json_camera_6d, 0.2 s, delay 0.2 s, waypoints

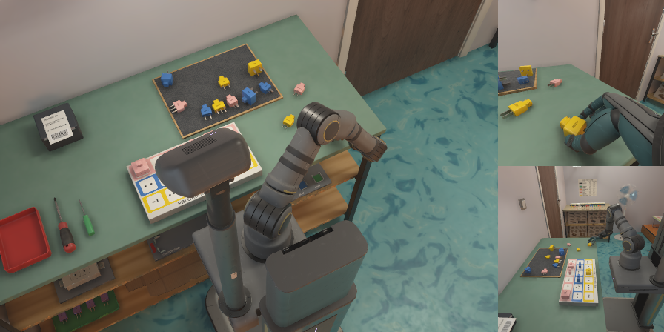R 271 -110 1697, -65 17 74, 33 -81 48, 17, tips 13 19 104, 12 58 105, 6 38 53. Base. Camera 1415, -3 -52 -85
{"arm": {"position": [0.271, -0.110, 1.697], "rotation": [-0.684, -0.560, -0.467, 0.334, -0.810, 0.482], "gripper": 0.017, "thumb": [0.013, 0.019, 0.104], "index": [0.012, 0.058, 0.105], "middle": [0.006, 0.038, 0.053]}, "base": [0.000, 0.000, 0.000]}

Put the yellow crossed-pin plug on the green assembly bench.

{"arm": {"position": [0.271, -0.111, 1.695], "rotation": [-0.684, -0.560, -0.467, 0.334, -0.810, 0.482], "gripper": 0.019, "thumb": [0.013, 0.016, 0.104], "index": [0.013, 0.060, 0.105], "middle": [0.006, 0.038, 0.052]}, "base": [0.000, 0.000, 0.001]}
